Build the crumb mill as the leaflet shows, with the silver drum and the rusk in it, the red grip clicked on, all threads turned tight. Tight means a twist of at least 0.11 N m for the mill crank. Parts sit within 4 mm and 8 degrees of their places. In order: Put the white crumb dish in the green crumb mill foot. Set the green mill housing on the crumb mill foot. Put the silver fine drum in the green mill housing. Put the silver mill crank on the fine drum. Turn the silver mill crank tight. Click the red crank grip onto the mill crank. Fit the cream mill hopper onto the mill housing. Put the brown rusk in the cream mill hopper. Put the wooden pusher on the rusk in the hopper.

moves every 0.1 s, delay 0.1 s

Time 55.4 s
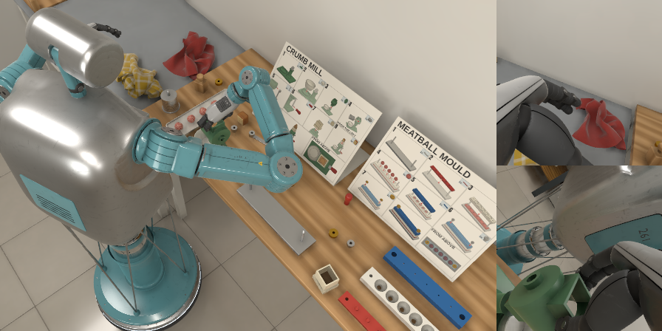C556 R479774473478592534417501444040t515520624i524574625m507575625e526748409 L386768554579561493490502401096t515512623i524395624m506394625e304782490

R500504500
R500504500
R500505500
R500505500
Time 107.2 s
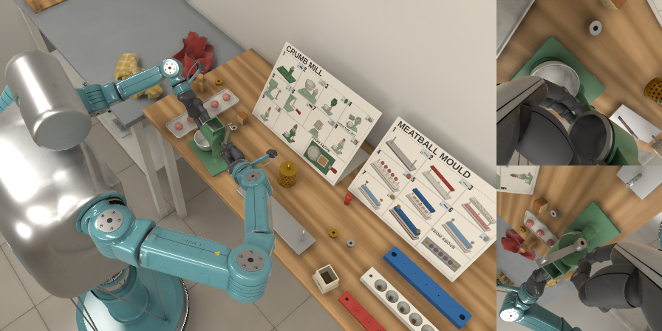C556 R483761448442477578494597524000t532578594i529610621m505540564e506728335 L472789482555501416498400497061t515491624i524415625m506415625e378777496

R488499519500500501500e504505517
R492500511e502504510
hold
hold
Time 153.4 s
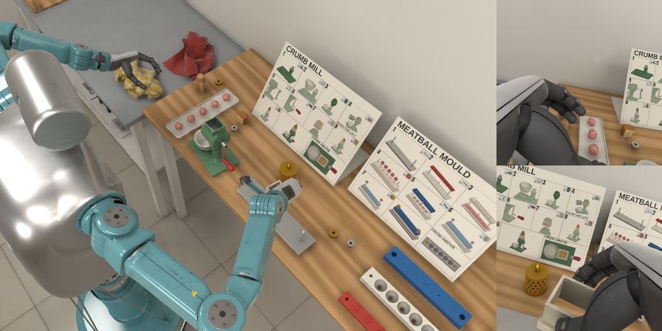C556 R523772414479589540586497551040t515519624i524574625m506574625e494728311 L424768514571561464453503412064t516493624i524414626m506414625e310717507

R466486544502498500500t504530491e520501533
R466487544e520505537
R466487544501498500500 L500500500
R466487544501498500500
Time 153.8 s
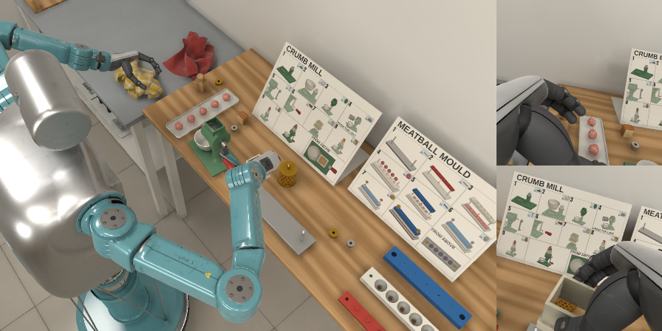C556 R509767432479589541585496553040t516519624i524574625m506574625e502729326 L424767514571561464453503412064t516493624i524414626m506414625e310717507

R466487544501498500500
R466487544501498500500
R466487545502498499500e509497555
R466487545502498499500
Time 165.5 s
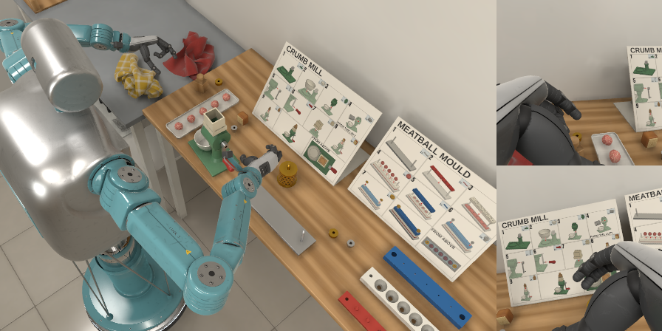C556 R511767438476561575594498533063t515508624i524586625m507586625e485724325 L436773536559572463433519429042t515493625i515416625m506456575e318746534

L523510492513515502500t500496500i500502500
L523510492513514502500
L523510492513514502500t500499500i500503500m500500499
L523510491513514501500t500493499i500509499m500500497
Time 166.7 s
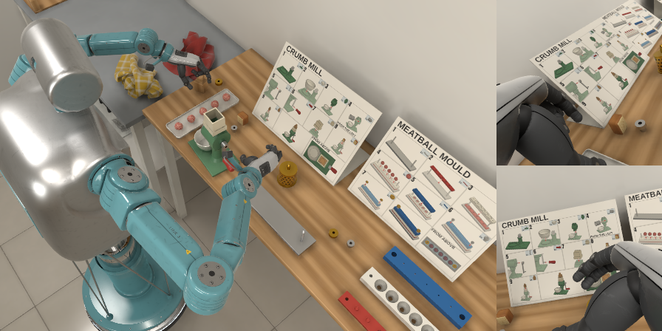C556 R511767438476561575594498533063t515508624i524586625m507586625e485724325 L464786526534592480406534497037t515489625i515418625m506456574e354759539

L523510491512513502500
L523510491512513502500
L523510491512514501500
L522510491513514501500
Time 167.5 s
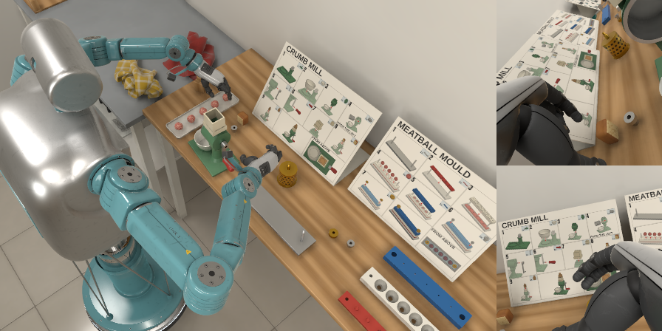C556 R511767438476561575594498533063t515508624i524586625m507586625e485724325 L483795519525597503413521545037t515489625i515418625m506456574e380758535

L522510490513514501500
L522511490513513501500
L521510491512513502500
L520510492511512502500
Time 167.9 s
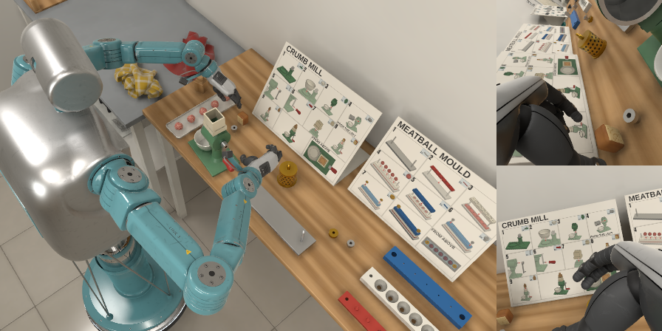C556 R511767438476561575594498533063t515508624i524586625m507586625e485724325 L492800516524596515424509564037t515489625i515418625m506456574e393756529

L517508493510511501500
L513506494508508500500
L508504496505505500500
hold
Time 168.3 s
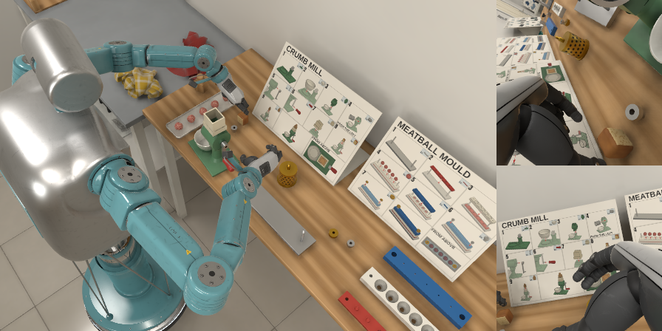C556 R511767438475561575594498533063t515508624i524586625m507586625e485724325 L498802514525594523432501574037t515489625i515418625m506456574e401755525

L501500500
L500499500500500500500
L500500500
L500501500
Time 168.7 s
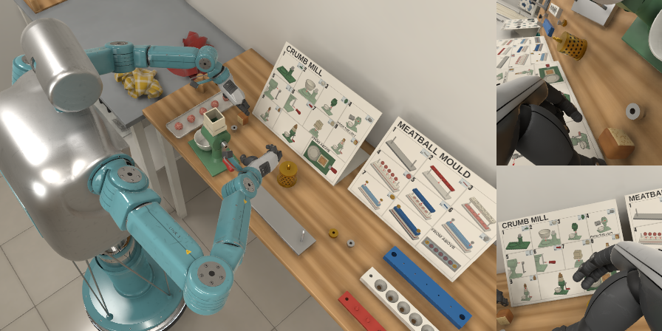C556 R511767438475561575594498533063t515508624i524586625m507586625e485724325 L498802514526594523433500574037t515489625i515418625m506456574e401754524

L501507501
L502514501t500497500i500503500
L503520502m500500499
L503521502t500497500m500500498
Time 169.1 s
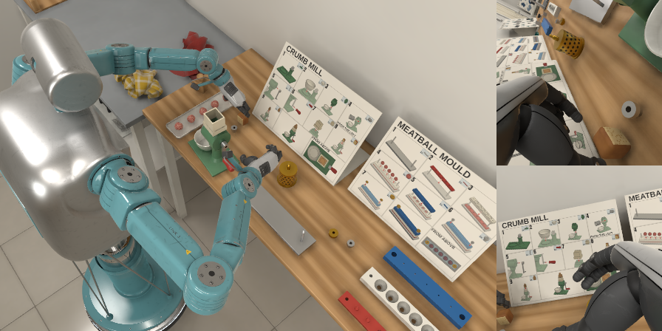C556 R511767438475561575594498533063t515508624i524586625m507586625e485724325 L499807514525594523433500574034t515487625i515420625m506456574e402756522

L503519502t499500500m500501500
L502515502501500500500t500498500i500503500m500500499
L501509502i500501500m500500501
Lt500497500i500503500m501500500
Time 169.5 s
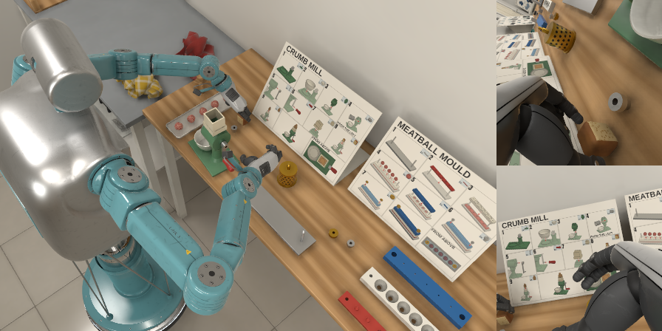C556 R511767438475561575594498533063t515508624i524586625m507586625e485724325 L500814515525594523433500574031t515485625i515423625m506456573e403758520

Lt500499500i500499500m500500501
Lt500498500i500502500
L500500500t500495500i500505500
Li500505500
Lt500495500i500505500
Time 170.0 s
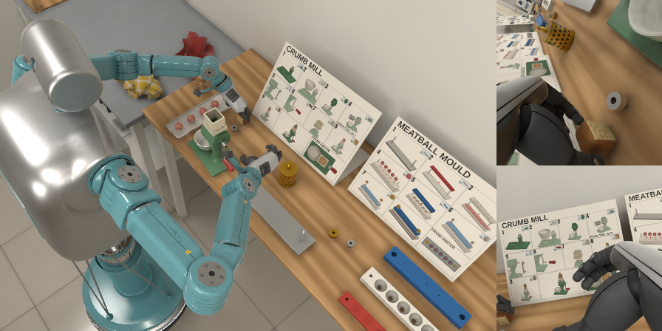C556 R511767438475561575594498533063t515508624i524586625m507586625e485724325 L500814515525594523433500574025t515481625i515426625m506456574e403758520

Lt500496500i500505500
Lt500496500i500505500
Lt500499500i500501500
Lt500498499i500502499m500500499
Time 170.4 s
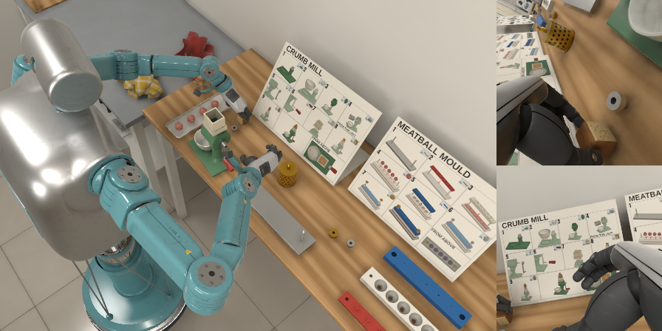C556 R511767438475561575594498533063t515508624i524586625m507586625e485724325 L500814515525594523433500574020t515478624i515430625m506456573e403758520

Lm500500498
Lt500496499i500504499m500500497
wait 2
L500488500i500503500m500500499
L500474500e499487510
L500460500e499480513
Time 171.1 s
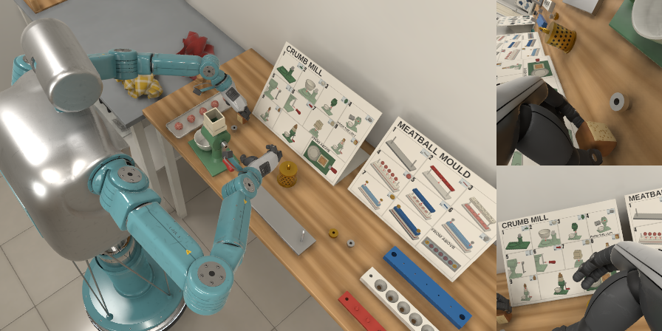C556 R511767438475561575594498533063t515508624i524586625m507586625e485724325 L500809515525594524433500574020t515478624i515430625m506456571e403756521

L500453500e500478513
L500448500
L500447500
L498446497
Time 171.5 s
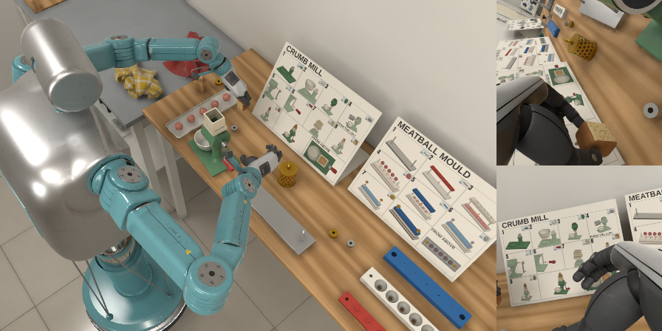C556 R511767438475561575594498533063t515508624i524586625m507586625e485724325 L500788515525594524433500574020t515478624i515430625m506456570e403747526

L496447493500501500500
L493450486500502500500
L489453479
L485459471500502501500e498480506
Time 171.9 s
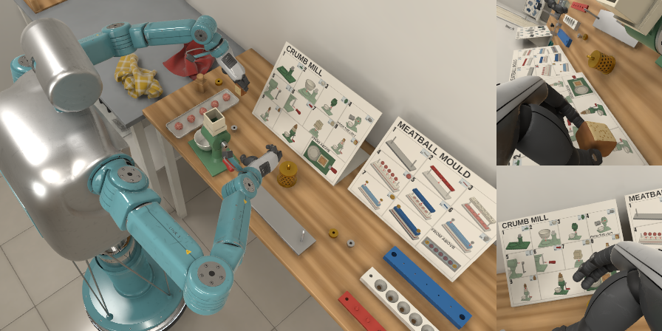C556 R511767438475561575594498533063t515508624i524586625m507586625e485724325 L497767509526594523434500575020t515478624i515430625m506456570e403738529

L481466465500503501500e498483505
L479474460499504501500e497488504
L478478457499504500500
L477481455500504500500
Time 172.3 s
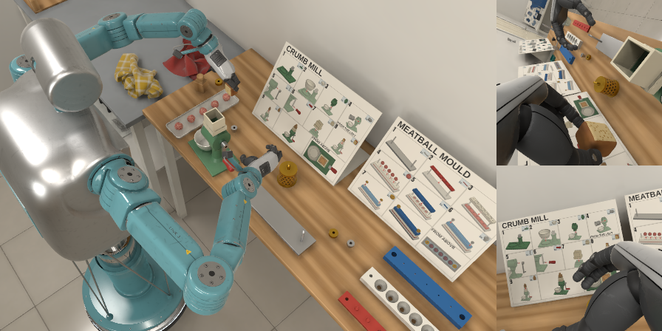C556 R511767438475561575594498533063t515508624i524586625m507586625e485724325 L489755493527594522438500578020t515478624i515430625m506456570e402732531

L476483455500504500500
L477487458500504501500
L480492463499503501500
L487503475499502500500
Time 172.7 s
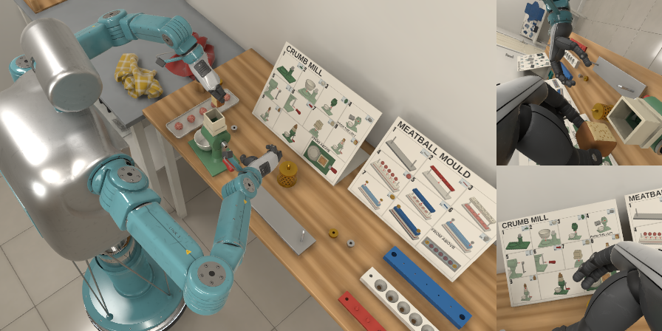C556 R511767438475561575594498533063t515508624i524586625m507586625e485724325 L479749476528594521441499581020t515478624i515430625m506456570e404730530

L494512488
L499511497
L500505500500501501500
L500501500
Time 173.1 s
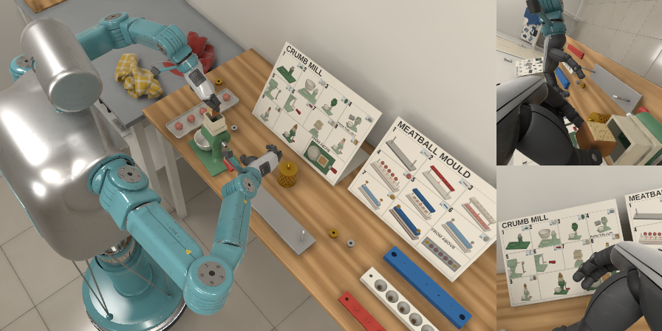C556 R511767439475561575594498533063t515508624i524586625m507586625e485724325 L478753473528594520442500582020t515478624i515430625m506456570e404732529

hold
hold
L500501500
L501503500499500499500
L501505499498501499500
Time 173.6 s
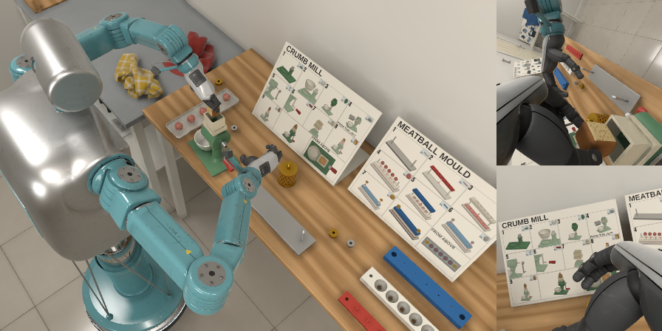C556 R511767438475561575594498533063t515508624i524586625m507586625e485724325 L478753473528594520443500582020t515478624i515430625m506456570e404732529

L500505500498501499500
L500505500
L500505500
L500506500
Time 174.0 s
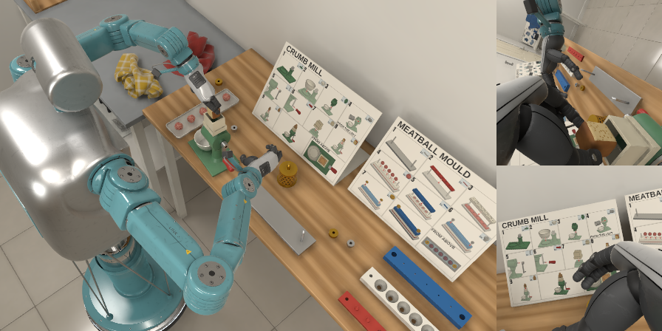C556 R511767438475561575594498533063t515508624i524586625m507586625e485724325 L478755473529594518444502582020t515478624i515430625m506456570e403735530

L500506500
L500505500
L500505500
L500505500
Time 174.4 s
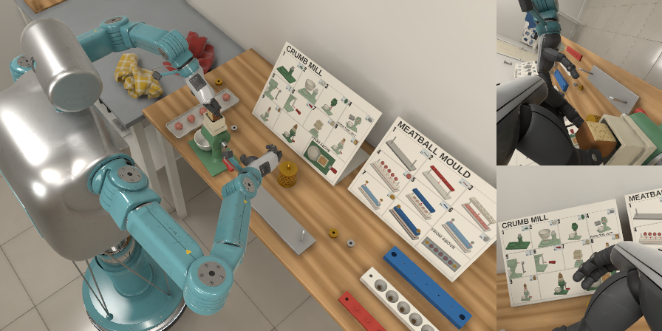C556 R511767438475561575594498533063t515508624i524586625m507586625e485724325 L478758472529594518443502582020t515478624i515430625m506456570e402736530

L500505500
L500505500
L500506500
L500506500
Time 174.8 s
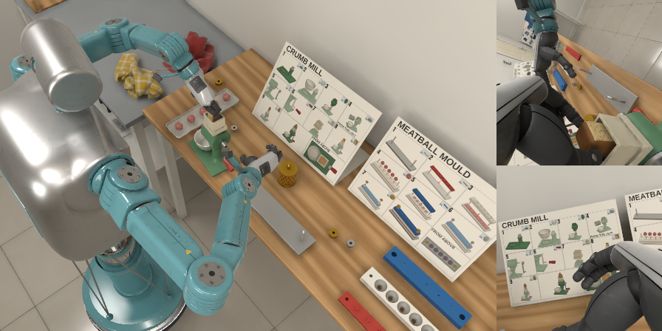C556 R511767438475561575594498533063t515508624i524586625m507586625e485724325 L478760472529594518443502582020t515478624i515430625m506456570e402737530

L500505500
L500504500
hold
hold
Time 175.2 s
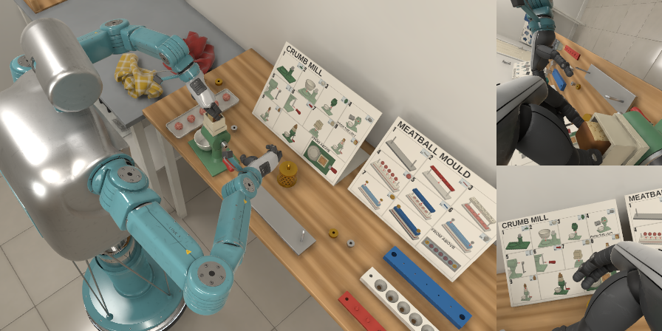C556 R511767438475561575594498533063t515508624i524586625m507586625e485724325 L478762472529594518443502582020t515478624i515430625m506456570e402738530

hold
Lt500498500i500502500
Lt501500500i500501500
Lt500501500i500499500
Lt500502500i500498500
Lt500502500i500497500
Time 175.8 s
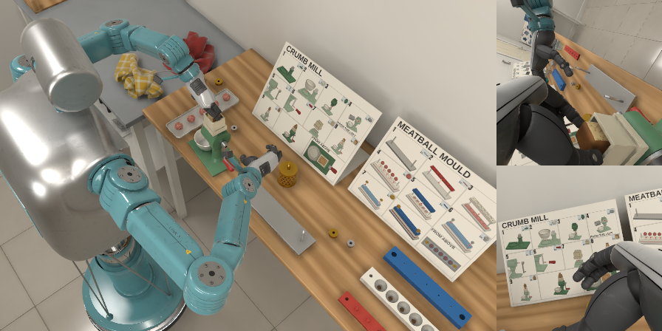C556 R511767438475561575594498533063t515508624i524586625m507586625e485724325 L478762472529594518443502582021t516479624i515429626m506456570e402738530

Lt500503500i500497500
Li500496500m500500502
Lm500500503
Li500499500m500500503
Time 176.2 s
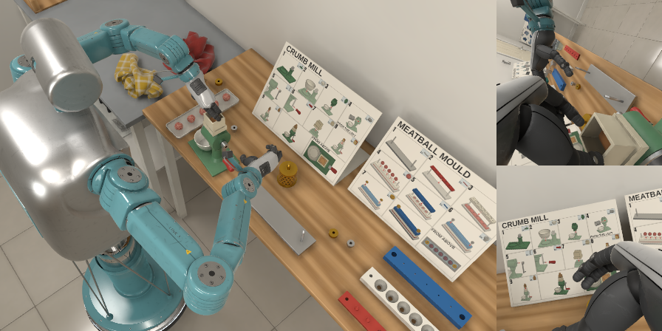C556 R511767438475561575594498533063t515508624i524586625m507586625e485724325 L478762472529594518443502582026t515481624i515425626m506456571e402738530

hold
L500494500t500505500i500496500m500500501
L498482499
L497473498
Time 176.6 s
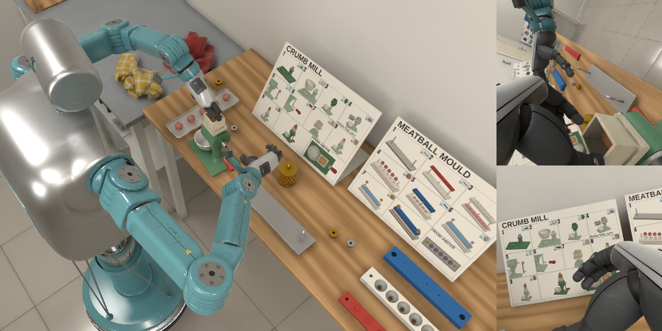C556 R511767438475561575594498533063t515508624i524586625m507586625e485724325 L478758472529594518443502582031t515485624i515421626m506457574e402736530

L497472498
L498480499
L499490499
L500498500
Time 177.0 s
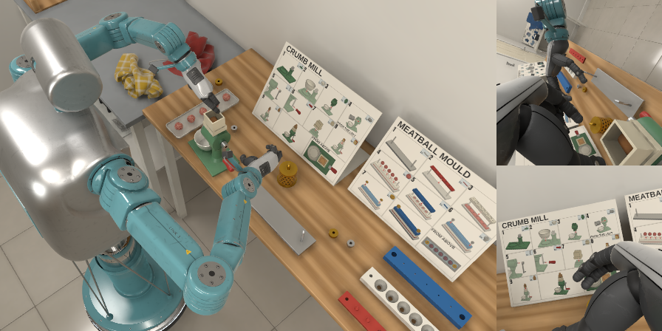C556 R511767438475561575594498533063t515508624i524586625m507586625e485724325 L477750472529594518443502582033t515486624i515420626m506457574e404732530

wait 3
Lt500503500i501496500m500500504
Lt500511501i503488501m499499521
Lt500518501i505480500m499478542
Lt500520499i506481499m500445544
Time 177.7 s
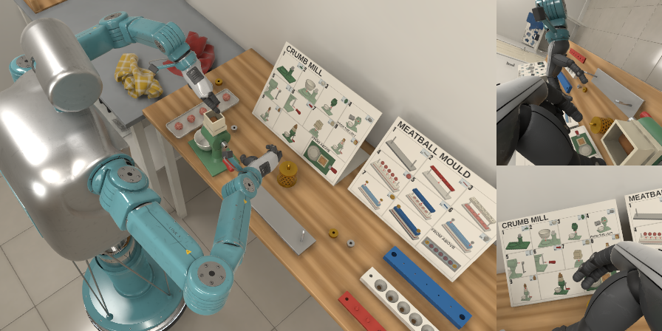C556 R511767438475561575594498533063t515508624i524586625m507586625e485724325 L477750472529594518443502582045t515494625i517411627m505457589e404732530

Lt500515498i506488498m501447527
Lt500508498m501462508
Li502497499m501482500
hold
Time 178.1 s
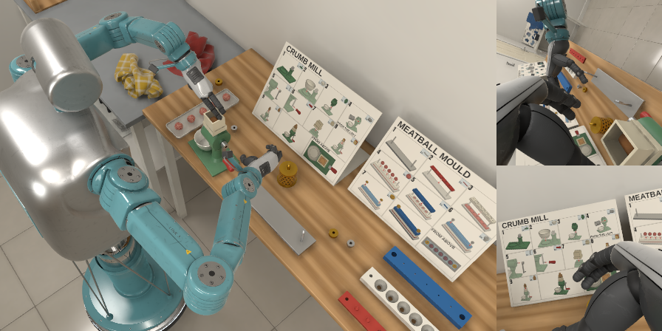C556 R511767438475561575594498533063t515508624i524586625m507586625e485724325 L477750472529594518443502582096t515512623i524395625m506399626e404732530

L500500502t500496501i500505501m500502499
L497503512500498500500t500490501i500511501m500510499
L494507525501496499500t500487501i500514501m500511500e482502514
L490511539501494499500t500487500i500511500m500512500
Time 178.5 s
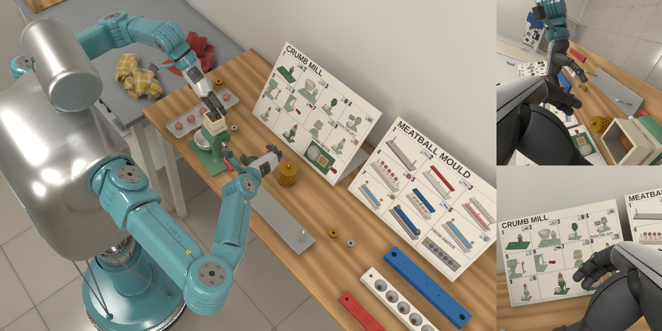C556 R511767438475561575594498533063t515508624i524586625m507586625e485724325 L476751475529594518442502581087t515505624i524403626m506402625e400732532

L488513548501493499500t500499500i500499500m500501500
L487514553501492499500t500498500i500501500m500503500
L487514554502491500500t500495500i500503500m500504500
L487514554502491500500t500495500i500503500
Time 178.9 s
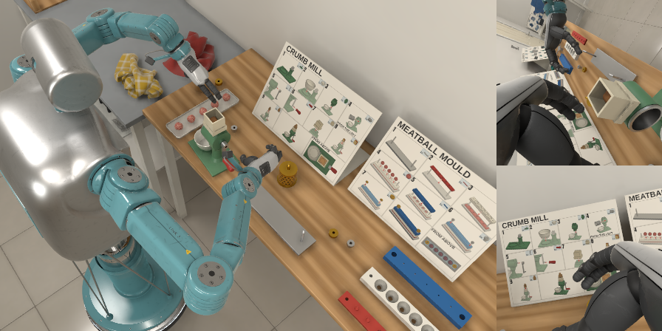C556 R511767438475561575594498533063t515508624i524586625m507586625e485724325 L471756495528593523434502575075t515498624i524409626m506408625e385736540

L487514553502491499500t500496500i500503500m500504500
L487514553502491499500i500501500m500501500
L487514554502492499500t500498500m500501500
L487515554502492499500t500501500i500499500
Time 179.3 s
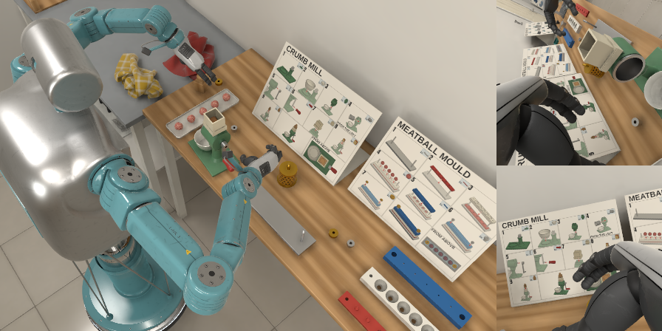C556 R511767438475561575594498533063t515508624i524586625m507586625e485724325 L466762518526592529425501566066t515493624i524412626m506412625e371739544

L487515553501491499500t500498500i500501500m500502500
L487518552501491500500t499500500m500501500
L488523549502492500500t500498500i500500499m500501500e478502502
L490532543502493499500t500501500i500501500
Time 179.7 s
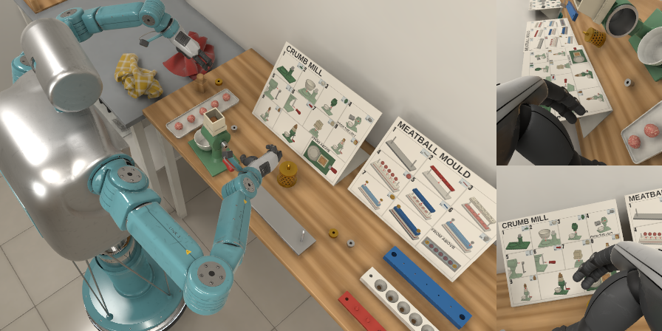C556 R511767438475561575594498533063t515508624i524586625m507586625e485724325 L460769540523592533418500557064t515492624i524413626m506414625e361741546

L492540535502494499500
L495546521t500501500i500501500
L498547508
L499540501
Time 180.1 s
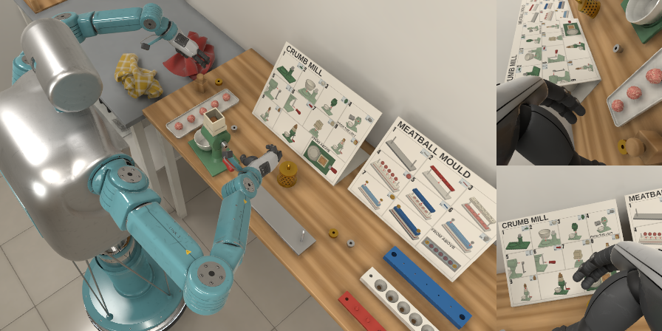C556 R511767438476561575594498533063t515508624i524586625m507586625e485724325 L457786552522591536414500551064t515493624i524414625m506414625e356747544

L500529500
L500515500
hold
hold
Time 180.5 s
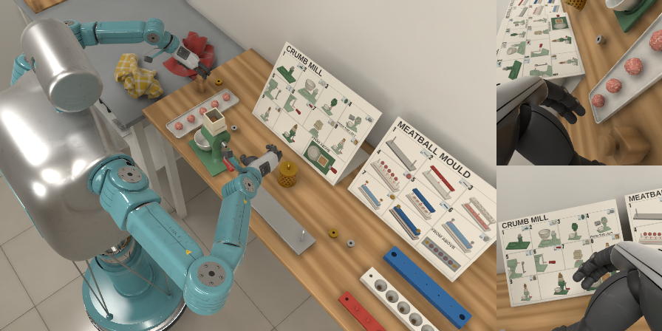C556 R511767438475561575594498533063t515508624i524586625m507586625e485724325 L457796552522591536414500551064t515493624i524414625m506414625e356750543

hold
L501508502500499500500
L502517504t500498500i500503500m500503500
L503525505500499500500t500497500i500502500m500502500
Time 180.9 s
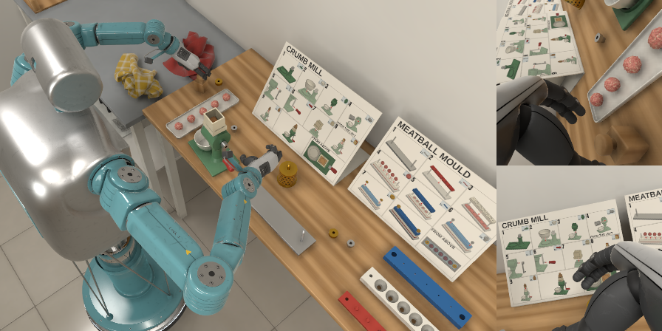C556 R511767438475561575594498533063t515508624i524586625m507586625e485724325 L457800553521591537414500550063t515492624i524414625m506415625e357752543

L504526506500499500500t501487499i500506500m500506499
L504525505t500499500i500501500m500501500
L503520504t500491499i500506500m500506499
L502517503t500504500i500499500m500499500
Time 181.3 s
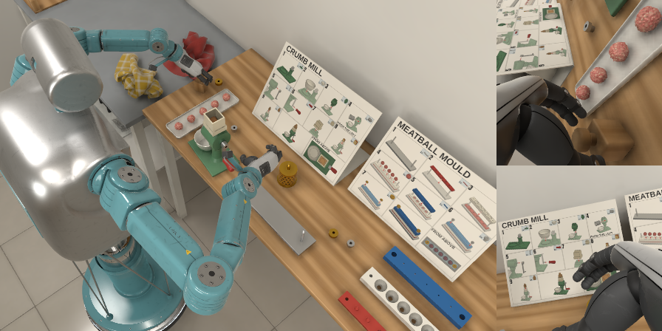C556 R511767438475561575594498533063t515508624i524586625m507586625e485724325 L459810555521591537413500550052t515486624i524419625m506419625e359756541

L501514503t500503500i500499500
L501508502
hold
L500500500
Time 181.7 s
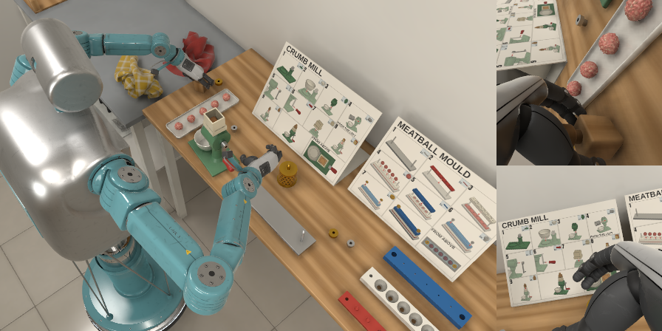C556 R511767438475561575594498533063t515508624i524586625m507586625e485724325 L459813556521591537413500550055t515488624i524418625m506418625e360757540

Lt500497500i500503500m500502500
Lt500495500i500505500m500505500
Lt500495500i500505500
Lt500496500i500505500m500505500
Lt500496500i500505500m500504500
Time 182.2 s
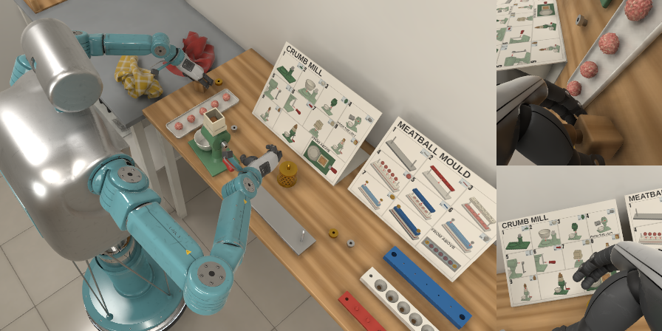C556 R511767438475561575594498533063t515508624i524586625m507586625e485724325 L459813556521591537413500550045t515483624i524423625m506423625e360757540

Li500505500m500504500
Lt500496500i500505500m500504500
Lt500501500i500499500m500504500
Lt499500500i500501500m500499500
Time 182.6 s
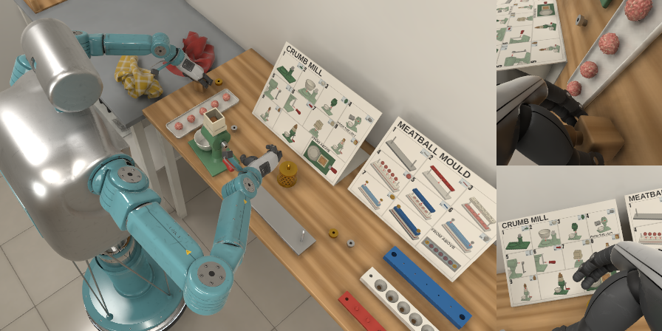C556 R511767438475561575594498533063t515508624i524586625m507586625e485724325 L459813556521591537413500550040t515482624i524427626m506427625e360757540

Lt501489498i499506499m500504499
Lt502476495i499512498m500509497
Lt503469491i499515496m500514495
hold
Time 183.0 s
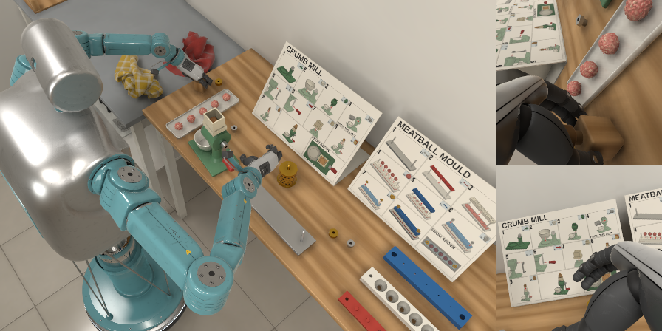C556 R511767438475561575594498533063t515508624i524586625m507586625e485724325 L459813556521591537413500550036t515479624i524428625m506428625e360757540

Li498517496m499515495
Li498516496
hold
hold
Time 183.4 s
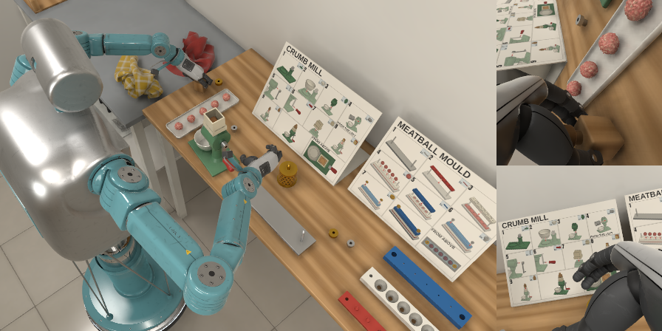C556 R511767438475561575594498533063t515508624i524586625m507586625e485724325 L459813556521591537413500550036t515479624i524428625m506428625e360757540

L500487500
L500473500
L500458500
L500451499e498478509
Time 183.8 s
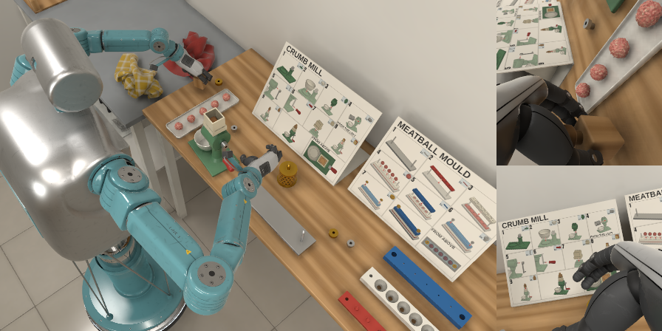C556 R511767438475561575594498533063t515508624i524586625m507586625e485724325 L459804556521591537413500550036t516479624i524428625m506428625e359754542

L502446495500501500500e499476508
L503447489500502500500e502479507
L505451478499503499500e504483505
L506457468499504499500
